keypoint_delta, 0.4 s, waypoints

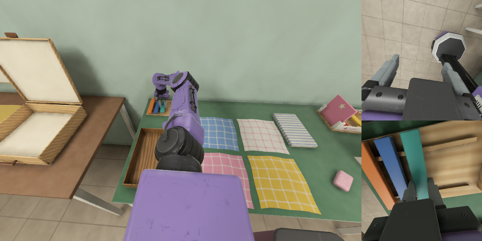R -127 649 731, 0 100 0, 100 0 -7, 27. L -253 336 -533, 0 100 0, 7 0 100, 94. Base. Head -86 48. Camera 688, 0 74 67, 100 0 0

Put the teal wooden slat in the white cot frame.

R520442485504500501495500501 L500500499 B500500500
